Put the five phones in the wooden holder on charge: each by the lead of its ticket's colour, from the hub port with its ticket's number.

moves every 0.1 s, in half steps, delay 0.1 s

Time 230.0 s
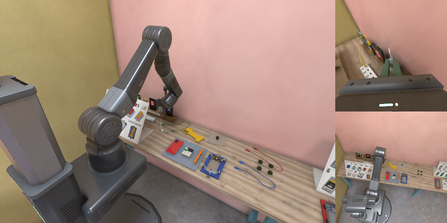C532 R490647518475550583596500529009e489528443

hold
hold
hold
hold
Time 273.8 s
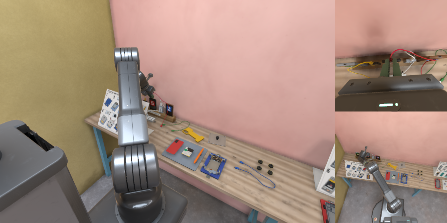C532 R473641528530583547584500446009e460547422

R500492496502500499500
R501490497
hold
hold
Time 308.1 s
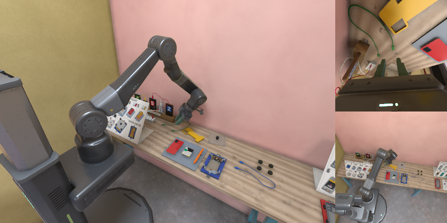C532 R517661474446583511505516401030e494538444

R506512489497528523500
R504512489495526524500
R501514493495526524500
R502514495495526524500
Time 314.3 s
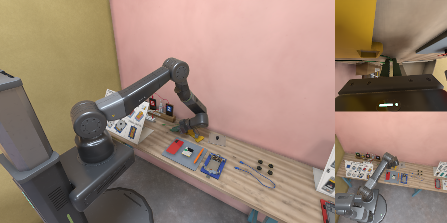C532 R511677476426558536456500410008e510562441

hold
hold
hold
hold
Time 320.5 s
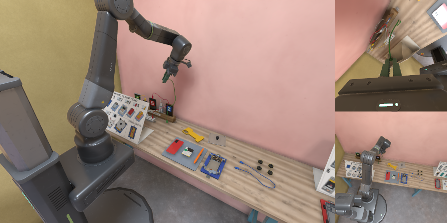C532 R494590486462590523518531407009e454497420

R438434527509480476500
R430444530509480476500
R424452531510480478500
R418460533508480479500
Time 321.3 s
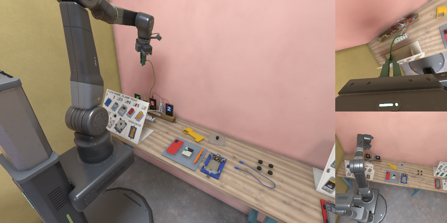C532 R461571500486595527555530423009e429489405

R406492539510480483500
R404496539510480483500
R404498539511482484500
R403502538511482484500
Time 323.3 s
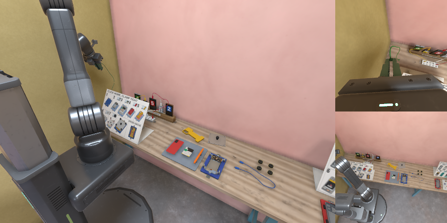C532 R386590531512582556598500478009e403496423

hold
R501498497
hold
hold
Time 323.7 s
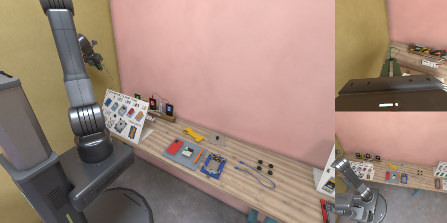C532 R386591531512582556598500478009e403496424

hold
R504498498
R506498498
hold
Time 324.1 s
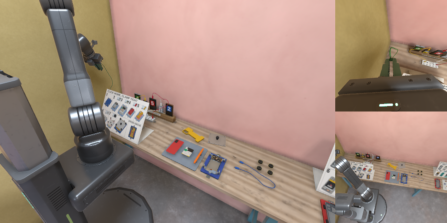C532 R386591531512582556598500478009e403496424

hold
hold
hold
hold
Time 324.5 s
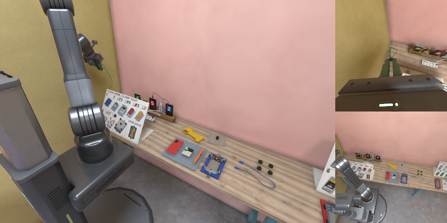C532 R386591531512582556598500478009e403496423

R503508501
R506520504500502500500
R517534508500504500500
R528544514500506500500
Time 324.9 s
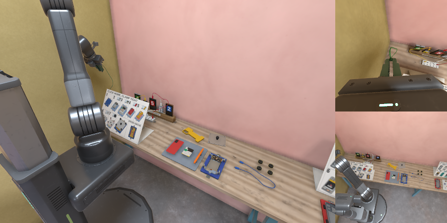C532 R387594532513582556597500477009e403496425

R541556519500510500500
R554560524502512499500
R568558527502512499500
R577554528502514499500
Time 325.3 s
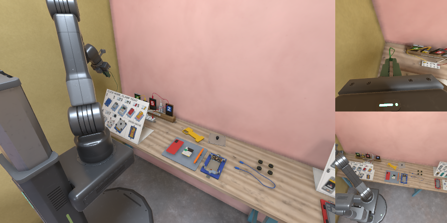C532 R399608538518582554595500469009e403502437

R584550527502514499500
R585548526502512499500
R587546525502512499500
R586546524502512499500
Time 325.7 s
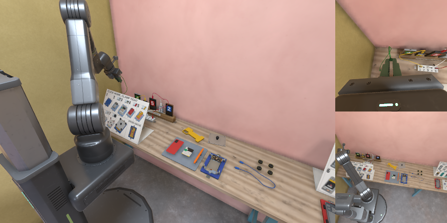C532 R418619544524581553591500459009e409508448

R582548519502512499500
R578550514502512499500
R569548507500512500500
R556544504501510502500
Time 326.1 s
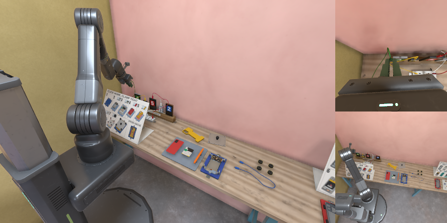C532 R435631548529581551587500451009e416515458

R541536500500508500500
R527530497
R514518498500502500500
R507510497
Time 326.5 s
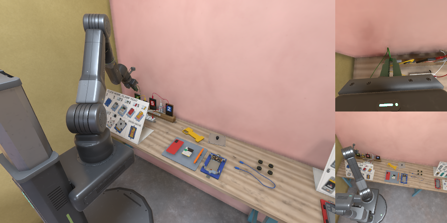C532 R441638548531581549585500448009e420519462

R503502497500502500500
hold
hold
hold
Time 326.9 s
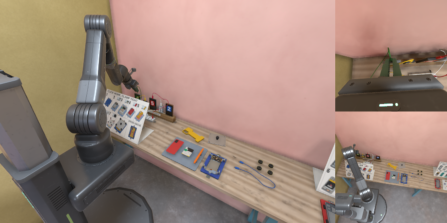C532 R442639548531582549585500447009e421520463

hold
R501500497
R500502496
R498506496499500503500
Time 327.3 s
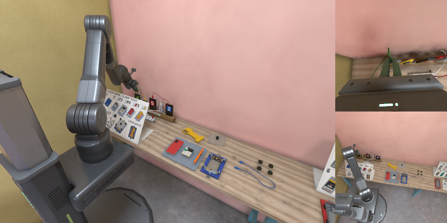C532 R442639548531582549585500447009e421520463

R498510496
R499514498
R501516497498500501500
R500516496
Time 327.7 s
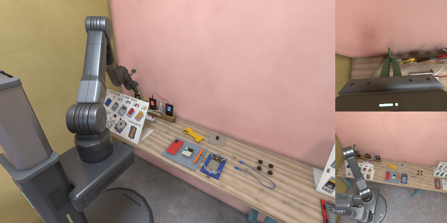C532 R442641548531582548585500447009e421521464

R499516498
hold
hold
R499514498497500503500
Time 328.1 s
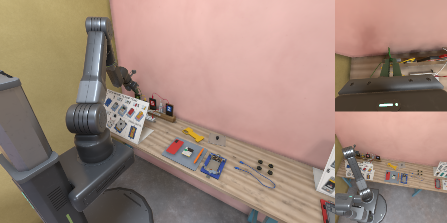C532 R442642548531582548585500447009e421522465

R499516498
R499520498
R501524497495498504500
R501528497
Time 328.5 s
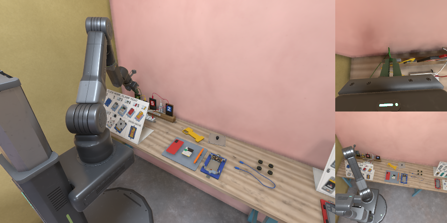C532 R442642548530582548585500447009e421522465

R501530497495500504500
hold
hold
R501520497
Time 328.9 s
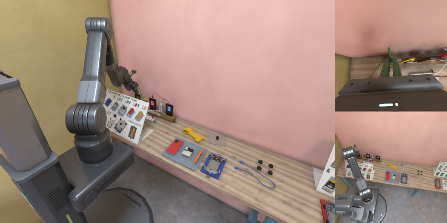C532 R442642548531582548585500447009e421522465

R501512497497500503500
R501502497500500500500
R501494497502500499500
R501492497
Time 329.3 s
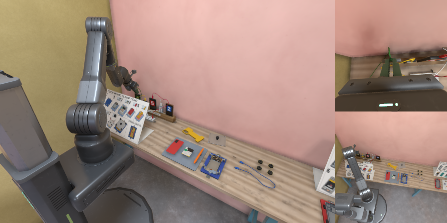C532 R442642548531582548585500447009e421522465

hold
hold
R499494498
hold
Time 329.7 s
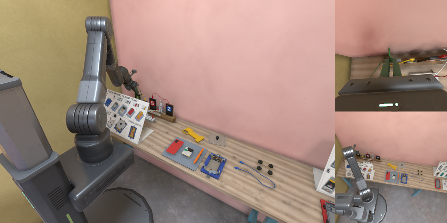C532 R442641548530582548585500447009e421521465

hold
R501500497
R501502497500500500510
hold
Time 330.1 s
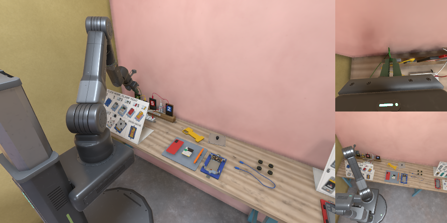C532 R442642548530582548585500447009e421522465

hold
hold
hold
R498494494
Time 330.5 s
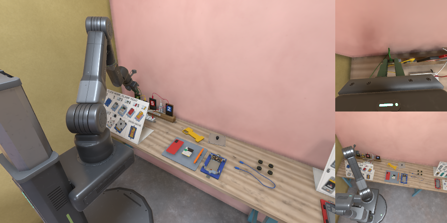C532 R442642548530582548585500447019e421522465

R494488487497500503500
R489480481492500506500
R486470473488500507500
R484458468484500509500
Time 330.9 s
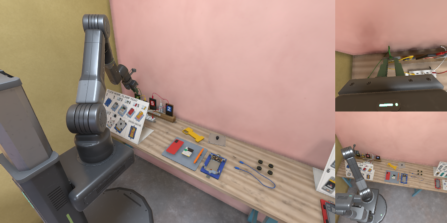C532 R440639545528585545585500447019e419519463

R480448465482500510500
R480440469481500512500
R484440472481500512500
R489454479484500509500
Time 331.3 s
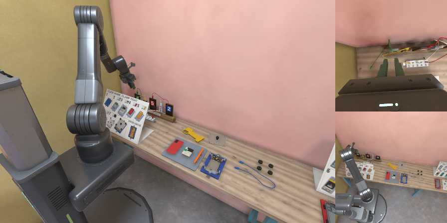C532 R436627539520592534585501447019e416511454

R494470485489500505500
R499486492
hold
R501498497
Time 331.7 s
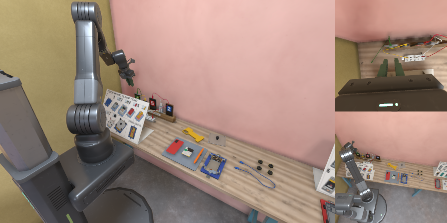C532 R435622537517595527585500447019e416508450

hold
R499498498501502502506
R496504500499504503500
R488514503496506506500
R475528507491510510500
R465540511487516514500
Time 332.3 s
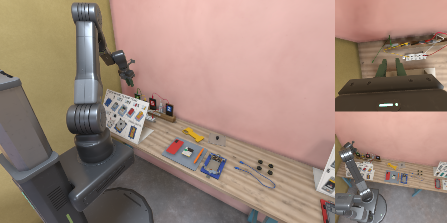C532 R433623537516595526583501445025e416509451

R458546514485520520500
R454550515483520521500
R453552516483520521500
R453552516484520522500
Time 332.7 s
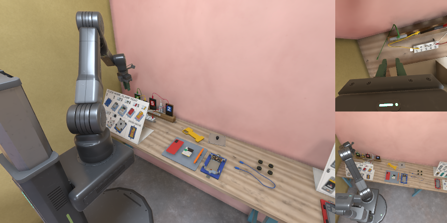C532 R424634541506599513575504433025e414518461

R454550515484520522500
R454550515484522522500
R453550516482520523500
R453550516482520523500
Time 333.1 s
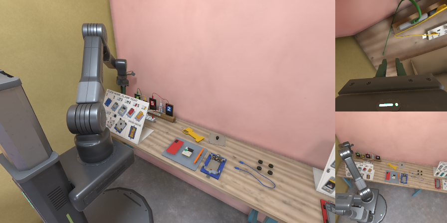C532 R412647545488599498560506420025e412534474

R456552515484520522500
R462552512484520522500
R469550509483518521500
R477546508486514519500
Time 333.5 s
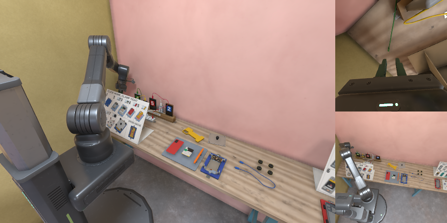C532 R404657548473596489548504413025e412545481

R486532504491512515500
R494520501493508509500
R497508499
hold
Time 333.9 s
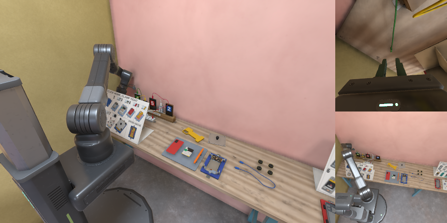C532 R400665550461591484540501408025e414555486

hold
hold
hold
R501506497499504503500
R501514497498508505500
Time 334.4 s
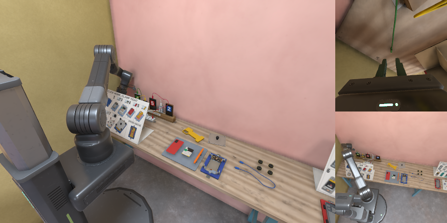C532 R400666550461591483540500408025e414555486

R503526497497510508500
R505534496496512511500
R503536497497510508500
R501530497500508504500
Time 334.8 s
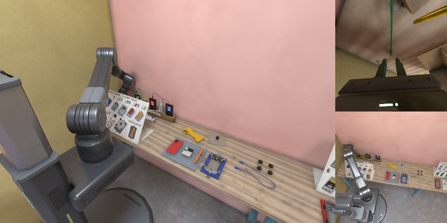C532 R401672549455588484533500406025e417560488

R498520496
R501512497
hold
hold
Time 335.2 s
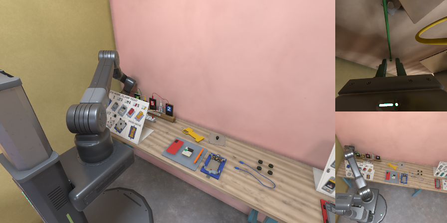C532 R401677549452587485530500405025e418563489

R499498498500500500497
R499498498500500500496
hold
hold
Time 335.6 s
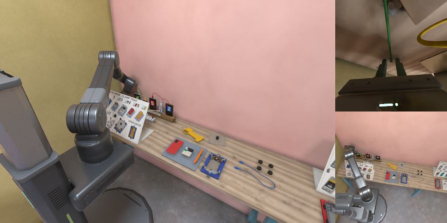C532 R401677549452587485530500405024e418563489

R501498497500500500497
hold
R501498497500500500497
hold
